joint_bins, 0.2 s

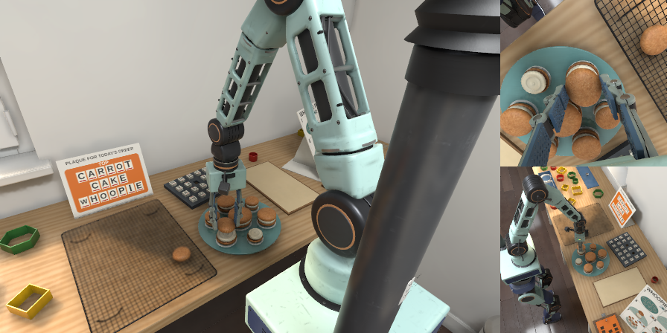R joints 1 24 4 130 -2 26 24, 395 17 90, 1 1 -100, 34 94 1, 50. Torso joints 426. Base. Camera -157 360 647, 69 -53 -50, -59 -80 3

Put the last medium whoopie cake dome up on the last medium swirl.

128 132 127 128 128 124 128 89 128 128 128 128
